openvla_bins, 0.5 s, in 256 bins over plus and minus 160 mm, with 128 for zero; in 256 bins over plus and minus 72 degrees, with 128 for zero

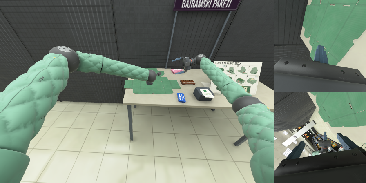R 346 -222 929, -93 24 28, 31 92 25, 110. L 95 -110 936, 1 0 100, 15 99 0, 0. Base. Camera 643, 0 -78 -63

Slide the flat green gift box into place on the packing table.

128 128 128 128 128 128 255 163 167 146 134 129 142 0 128 128 128
